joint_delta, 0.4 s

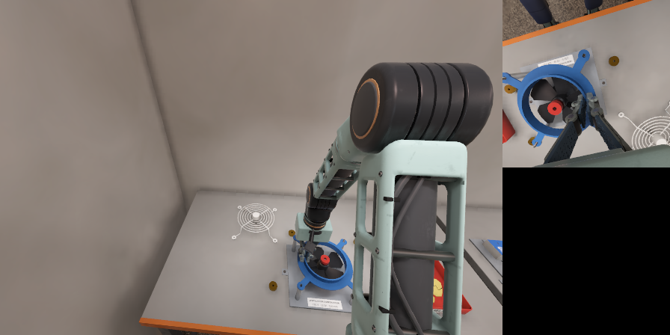R joints -1 29 -1 125 1 27 -1, 419 4 917, 0 0 -100, -2 100 0, 4. Torso joints 422. Base. Camera 7 144 1574, 81 9 -59, 11 -99 0

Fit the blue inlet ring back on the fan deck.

R498509499500499491501496 B500500500
